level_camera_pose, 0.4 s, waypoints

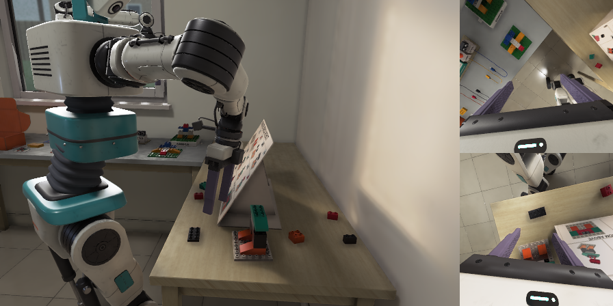R -28 336 697, -15 99 -1, 38 7 92, 85. L -368 49 1345, 0 100 0, 72 0 -70, 128. Base. Camera 445, 1 27 96, 100 -3 0
R493584424485599499538507592085 L408512586500600500572500430128 B500500500

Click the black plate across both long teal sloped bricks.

R477600427479598499496500600085
